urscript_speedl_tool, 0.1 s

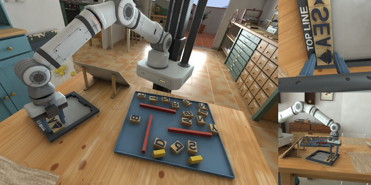R -290 424 335, -1 100 -1, 62 1 79, 44. Base. Camera 460, 5 59 80, 100 -8 0

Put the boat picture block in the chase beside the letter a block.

speedl(in_tool([-0.002, -0.001, -0.046, 0.00, 0.00, 0.00]), a=5)
rq_move(126)
set_base([0.000, 0.000, 0.00])
